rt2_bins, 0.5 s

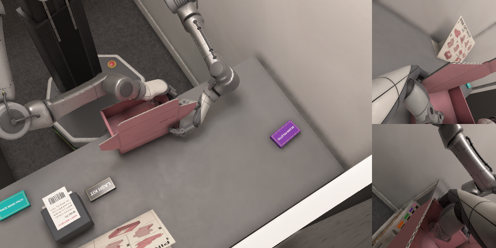R 506 0 888, 28 6 -96, 24 96 13, 16, tips 17 40 130, 24 72 134, 7 72 134, -11 71 131. L 585 -39 933, -69 -69 -23, -71 57 41, 64, tips 12 -10 134, 25 -90 135, 7 -91 135, -11 -91 131. Base. Camera 951 -451 2170, -23 32 -92, 74 68 5

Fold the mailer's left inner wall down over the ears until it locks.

0 129 129 135 128 128 128 252 128 128 128 128 128 128 128 128 128 128 128 128 129 129 125 128 128 128 97 128 128 128 128 128 128 128 128 128 128 128 128 128 128 128
